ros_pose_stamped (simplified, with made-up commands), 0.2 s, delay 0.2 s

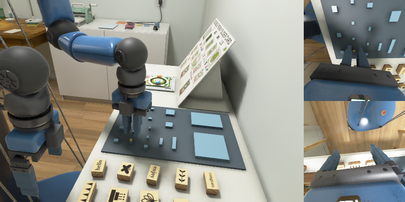R 230 -217 869, -9 0 -100, 0 100 0, 94. L 394 -41 846, 0 1 -100, 96 -28 0, 19. Base. Camera 461 -508 1226, -3 86 -52, 100 6 4
right_pose: {position: {x: 0.2302, y: -0.2165, z: 0.8692}, orientation: {x: -0.001, y: -0.999, z: 0.000, w: 0.043}}
right_gripper: {position: 0.0940}
left_pose: {position: {x: 0.3944, y: -0.0415, z: 0.8461}, orientation: {x: -0.800, y: -0.600, z: -0.001, w: 0.002}}
left_gripper: {position: 0.0193}
base: {forward: 0.0000, left: 0.0000, turn_left: 0.000}

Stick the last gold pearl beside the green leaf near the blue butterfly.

right_pose: {position: {x: 0.2300, y: -0.2161, z: 0.8695}, orientation: {x: -0.001, y: -0.999, z: 0.000, w: 0.042}}
left_pose: {position: {x: 0.3934, y: -0.0473, z: 0.8301}, orientation: {x: -0.800, y: -0.600, z: 0.001, w: -0.001}}
base: {forward: 0.0000, left: 0.0002, turn_left: 0.000}
